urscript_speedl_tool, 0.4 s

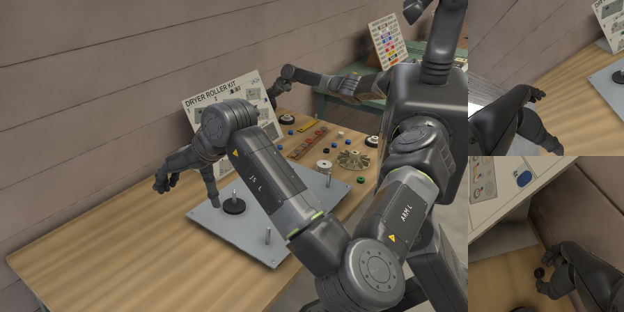R 137 745 1557, 0 100 0, -100 0 6, 35, tips 15 22 124, 24 72 125, 6 72 125, -10 41 66, -21 39 59. L -88 469 620, 0 100 0, 84 0 -55, 96, tips 15 12 123, 21 -106 124, 4 -106 125, -13 -107 122, -28 -104 102. Base. Camera 774, 0 52 85, 100 1 0

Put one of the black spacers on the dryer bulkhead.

speedl(in_tool([-0.001, -0.001, 0.021, -0.01, -0.01, 0.00]), a=5) # right
rq_move(198) # right
set_thumb([0.000, 0.008, 0.000]) # right
set_index([0.000, -0.013, 0.000]) # right
set_middle([0.000, -0.018, 0.000]) # right
set_ring([0.000, 0.000, 0.000]) # right
set_little([0.000, 0.000, 0.000]) # right
speedl(in_tool([0.000, 0.000, 0.000, 0.00, 0.00, 0.00]), a=5) # left
rq_move(0) # left
set_thumb([0.000, 0.000, 0.000]) # left
set_index([0.000, 0.000, 0.000]) # left
set_middle([0.000, 0.000, 0.000]) # left
set_ring([0.000, 0.000, 0.000]) # left
set_little([0.000, 0.000, 0.000]) # left
set_base([0.000, 0.000, 0.000])
